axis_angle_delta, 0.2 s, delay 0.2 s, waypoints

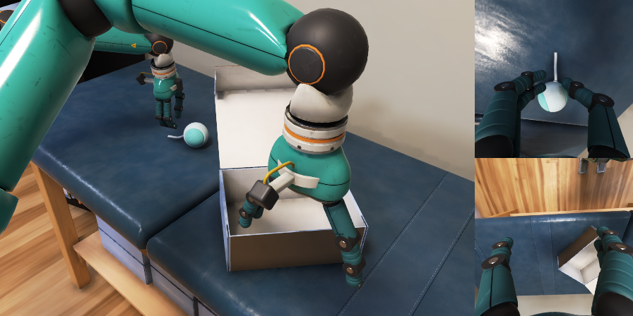R 389 -445 282, 0 0 -100, 0 100 0, 126, tips 0 -75 146, 12 74 147, -12 74 147. L 705 160 80, 16 6 -98, 92 35 17, 24, tips 0 21 145, 12 -20 147, -12 -20 147. Camera 84 -612 648, 61 53 -58, 66 -75 1

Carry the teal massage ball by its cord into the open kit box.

right position: 0.0 0.0 0.0
left position: 1.2 0.2 -4.6; rotation: 0.14 -0.31 -0.94 0.9; gripper: 2.3; thumb: 0.0 0.0 0.1; index: 0.0 0.0 -0.1; middle: 0.0 0.0 -0.1
